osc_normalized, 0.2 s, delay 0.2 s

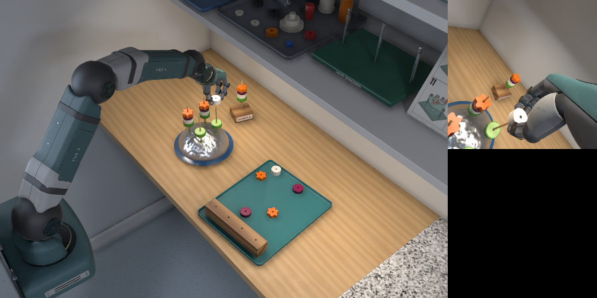R 706 219 220, 2 1 -100, 95 30 2, 23, tips 15 26 124, 21 63 126, 4 65 126. Camera -37 -920 1316, 40 59 -70, 82 -57 -1

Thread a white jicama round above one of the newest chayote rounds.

[0.003, -0.001, -0.074, 0.000, 0.000, 0.000, 0.85, 0.000, 0.000, 0.000, 0.000, 0.000, 0.000, 0.000, 0.000, 0.000]
